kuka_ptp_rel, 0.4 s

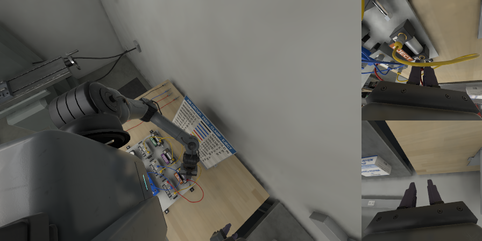R joints -49 22 -5 130 7 -38 4, 299 -276 216, 68 1 -73, -18 97 -16, 31. L joints 13 26 -63 93 -58 -33 2, 206 1 83, -22 -43 -87, 89 -45 0, 13. Torso joints 738. Base. Head 68 69. Camera 181 52 965, 14 34 -93, 93 -37 0

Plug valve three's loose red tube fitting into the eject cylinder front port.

R: PTP_REL {A1 -0.06, A2 0.05, A3 0.07, A4 0.15, A5 -0.04, A6 -0.11, A7 0.06}
L: PTP_REL {A1 -0.19, A2 -0.74, A3 -0.60, A4 -2.85, A5 2.09, A6 0.92, A7 -2.55}
L: GRIP(0.4)
SET_torso({t1 -0.8})
